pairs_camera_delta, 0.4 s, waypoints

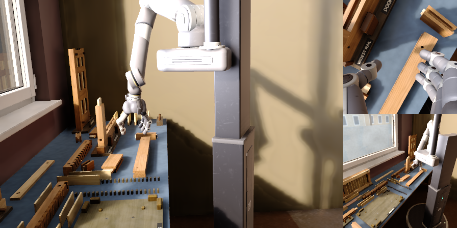R -190 76 1702, -9 87 49, 89 -14 42, 80, tips 0 -52 176, 30 50 178, 0 51 178, -30 50 178. Base. Camera 529, -4 -98 -21

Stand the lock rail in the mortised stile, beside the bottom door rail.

position x=-50 y=+42 z=-137 rotation rx=-14.7 ry=+21.1 rz=-1.5 grip=+1 thumb thumb_x=+0 thumb_y=-1 thumb_z=+0 index index_x=+0 index_y=+0 index_z=+0 middle middle_x=+0 middle_y=+0 middle_z=+0 ring ring_x=+0 ring_y=+0 ring_z=+0 | base forward=+0 left=+0 turn_left=+0.0
